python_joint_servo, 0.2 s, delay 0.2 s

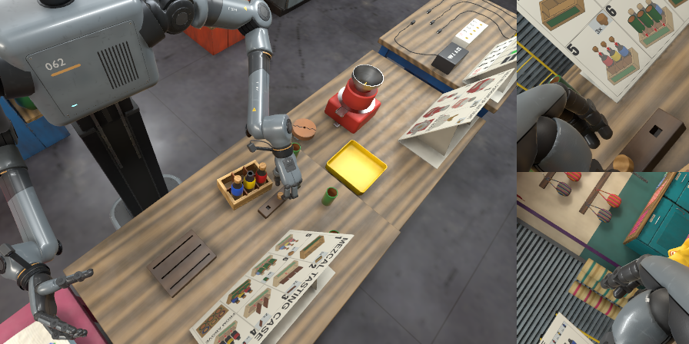R joints -30 12 1 101 -32 33 138, 459 -284 218, 60 79 14, 80 -60 1, 96, tips 17 -13 122, 29 106 123, 6 107 125, -18 107 121. L joints -6 69 -35 115 22 -35 48, 470 322 76, 0 -1 -100, -99 16 0, 34, tips 16 -22 123, 26 -72 125, 6 -72 125, -13 -40 67. Torso joints 817. Camera 748 -98 979, -35 38 -86, 63 78 8
right.servo_j([-0.522, 0.216, 0.019, 1.763, -0.554, 0.580, 2.411])
right.gripper.move(0.096)
right.move_thumb(0.017, -0.013, 0.122)
right.move_index(0.029, 0.106, 0.123)
right.move_middle(0.006, 0.107, 0.125)
right.move_ring(-0.018, 0.107, 0.121)
left.servo_j([-0.098, 1.209, -0.619, 2.002, 0.379, -0.618, 0.836])
left.gripper.move(0.034)
left.move_thumb(0.016, -0.022, 0.123)
left.move_index(0.026, -0.072, 0.125)
left.move_middle(0.006, -0.072, 0.125)
left.move_ring(-0.013, -0.040, 0.067)
torso.move(0.817)

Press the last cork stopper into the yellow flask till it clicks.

right.move_index(0.029, 0.106, 0.124)
left.servo_j([-0.087, 1.122, -0.652, 1.896, 0.332, -0.566, 0.810])
left.move_thumb(0.017, -0.022, 0.123)
left.move_ring(-0.013, -0.040, 0.066)
